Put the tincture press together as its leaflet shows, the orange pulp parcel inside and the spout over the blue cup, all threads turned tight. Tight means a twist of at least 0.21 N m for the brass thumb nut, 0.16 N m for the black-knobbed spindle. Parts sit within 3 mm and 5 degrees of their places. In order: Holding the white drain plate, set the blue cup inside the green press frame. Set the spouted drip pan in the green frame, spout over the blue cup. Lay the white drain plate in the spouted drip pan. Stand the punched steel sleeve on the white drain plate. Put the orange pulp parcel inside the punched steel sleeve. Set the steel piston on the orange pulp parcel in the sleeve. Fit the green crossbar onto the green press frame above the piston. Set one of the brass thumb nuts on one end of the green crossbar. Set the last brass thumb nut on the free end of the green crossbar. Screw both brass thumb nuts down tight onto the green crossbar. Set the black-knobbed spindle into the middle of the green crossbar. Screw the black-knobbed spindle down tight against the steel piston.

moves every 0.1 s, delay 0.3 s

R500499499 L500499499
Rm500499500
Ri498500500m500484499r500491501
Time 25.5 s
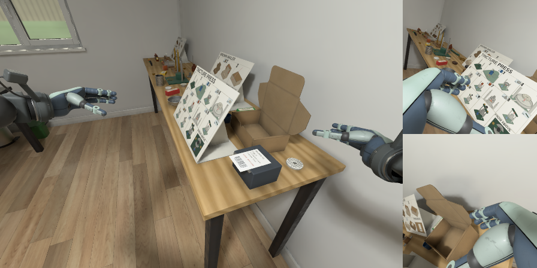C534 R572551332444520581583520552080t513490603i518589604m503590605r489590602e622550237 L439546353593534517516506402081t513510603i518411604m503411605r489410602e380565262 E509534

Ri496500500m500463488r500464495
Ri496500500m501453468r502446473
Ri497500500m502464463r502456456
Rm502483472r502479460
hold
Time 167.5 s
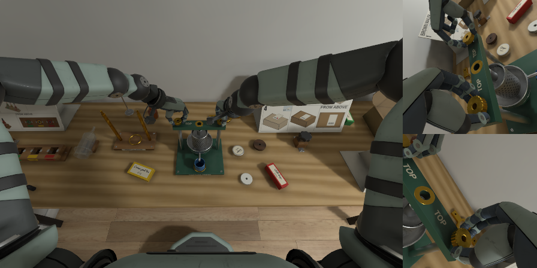C554 R519618354500600500489500599023t512521605i520556605m505555605r492535548e567527294 L478620352499600499406499467023t513480604i520445605m505444605r492466548e421534294 E500554

R499499499501544500500t502509498i500497499m500498499 L500499500500544500500t499492498i499505499m500504499
R499499499500523500500t501500500i500501500m500501500 L501499500500523500500t500501500i499500500m500501500r500501501
R499499500500495500500 L501499499500494500500i499500500m500500499
R499500500500467500500t502499500i500502500m500501500e531488499 L501499499500466500500t499502500i500499500m500499500
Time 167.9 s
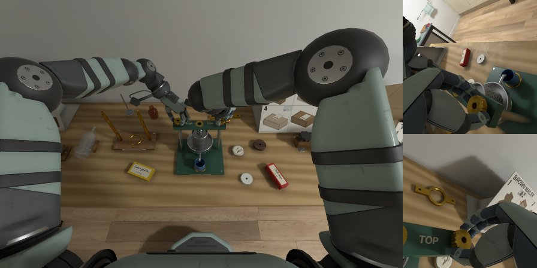C554 R519618354500600501564500577023t511520605i520555605m505555605r492536548e542531297 L479620352500600500411500545022t514479604i520444606m505443605r492464547e432543302 E500554

R499500499500451500500i500502500m500501500 L501499499500450501500m500499500
R500499498500446500500t501499500i500502500m500502500 L501499500500445501500t500502500i500499500m500499500e468483481
R501500498499445500500t500495500i500505500m500506500 L501499500500445500500t500505500i500496499m500496500
R501500499499445501500t500492500i500508500m500509500r500499504 L501499499500446500500t500507500i500490499m500492500r500500503
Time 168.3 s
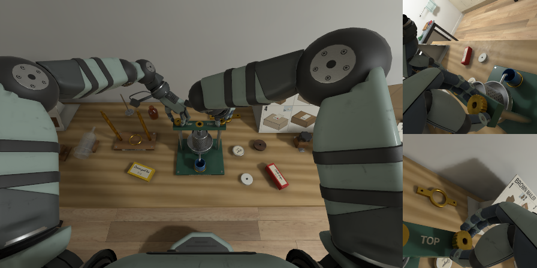C554 R519619354500600501546499589026t512518605i520557605m505557605r492536548e543530296 L479620352500600499403500525026t514481604i520442606m505441606r492465548e432542301 E500554

R501499499500445501500i500509500m500510500 L501499500500446500500t499508500i500490499m500491500r500501505
R501499499500445501500i500507500r500499505 L501499500500445501500
R501500500500445501500t500504500i500498500m501498500r500499504 L500499500500445501500t499497500i500503500m500502500r500500504
R501500500500445500500r500499504 L500499500501445500500
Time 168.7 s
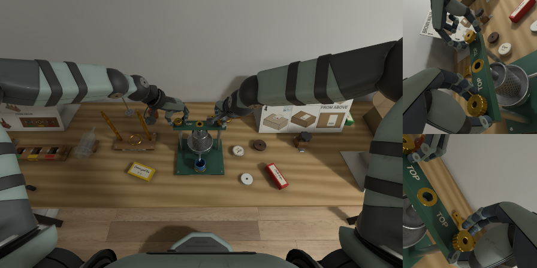C554 R518618354501600500467500594038t513512605i520564605m505564605r492535550e567527294 L478620352500600499416499446037t513486604i520436605m505436606r492466550e421534293 E500554

R501500499500445500500 L500500500501445500500r500500502
R500500499500445500500 L500500500500445500500t500498500e558499510
R500500499500445500500 L500499500500445501500
R500500498500446500500 L499500499500445501500
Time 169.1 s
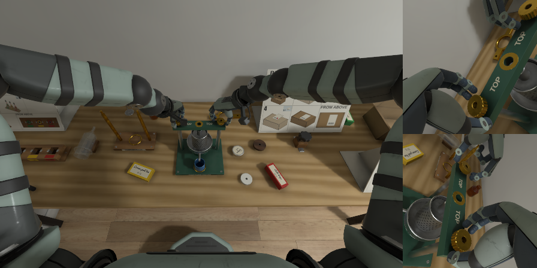C554 R518618354500600501408500540037t513514605i520564605m505564605r492534555e578533295 L478620352499600499483498402037t512486605i520436605m505436606r492466554e430527292 E500554

R499499497500457500500t500503500i500497500m500497500 L500500498501456500500t500497500i500503500m500504500
R499499497500479500500t500504500i500495500m500495500 L500499497500478500500t500495500i500505500m500506500
Rt500505500i500495500m500495500 L499499497i500505500
Rt500505500i500497500m500495500 Lt500496500i500505500m500505500
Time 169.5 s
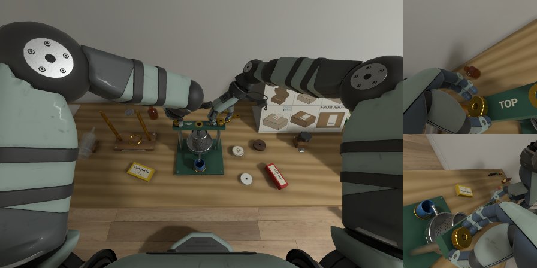C554 R518619354500600501408500462035t513515605i520563605m506563605r492534556e568542302 L478620352499600499558500419035t512485605i520437605m505437606r492466555e454529295 E500554

Rt500505500i500501500m500496500 Lt500495500i500504500
Rt500508498i500496499m500497499 Lt501493498i499504499m500505498
Rt502525491i499487496m499489495r500500498 Lt502476492i498512497m500512495r500500498
R499500499500512500500t504537482i498480493m499482491 L499500499500512500500t504464483i497518493m499518491
